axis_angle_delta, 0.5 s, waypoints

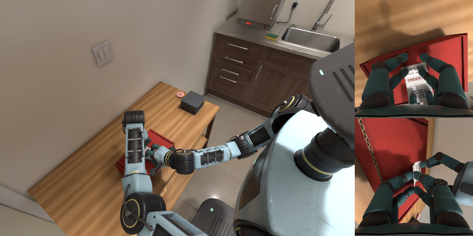R 495 26 110, 81 -3 -59, 59 -3 81, 0, tips 18 -7 130, 19 5 131, -19 6 131, -19 -6 131. L 573 21 101, 15 -3 -99, -29 -96 -1, 21, tips 18 19 131, 19 -19 131, -19 -19 131, -19 18 131. Base. Camera 194 278 789, 36 -55 -75, -83 -56 2

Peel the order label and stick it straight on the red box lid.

right position: 0.7 0.0 0.4; rotation: -0.86 0.31 -0.41 0.2; gripper: 4.0; thumb: 0.0 -2.8 0.1; index: 0.0 2.5 0.0; middle: 0.0 2.4 0.0; ring: 0.0 -2.8 0.0
left position: 0.0 0.0 -0.6; rotation: -0.45 -0.85 0.29 0.2; thumb: 0.0 0.0 0.0; index: 0.0 0.1 0.0; middle: 0.0 0.0 0.0; ring: 0.0 0.4 0.1
base: 0.0 0.0 0.0
